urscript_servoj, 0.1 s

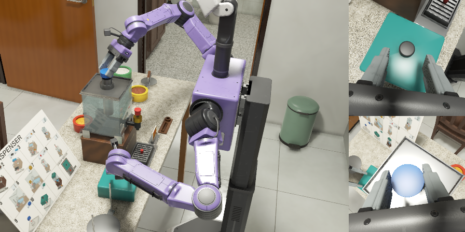R joints 130 24 82 99 87 69 14, 497 69 424, 45 46 -77, 72 -70 1, 50. L joints 133 118 39 130 77 81 -79, 367 297 123, 22 -60 -77, -94 -34 0, 56. Torso joints 818. Base. Camera -56 1389 1206, 16 -80 -57, -97 -23 5
servoj([2.2625, 0.4237, 1.4308, 1.7292, 1.5254, 1.1985, 0.2396]) # right
rq_move(119) # right
servoj([2.3174, 2.0592, 0.6795, 2.2691, 1.3471, 1.4145, -1.3720]) # left
rq_move(103) # left
set_torso([0.818])
set_base([0.000, 0.000, 0.0000])

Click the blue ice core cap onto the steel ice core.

servoj([2.2555, 0.4229, 1.4261, 1.7405, 1.5163, 1.1869, 0.2644]) # right
rq_move(146) # right
servoj([2.3171, 2.0598, 0.6800, 2.2687, 1.3474, 1.4150, -1.3731]) # left
set_base([0.000, 0.000, 0.0002])
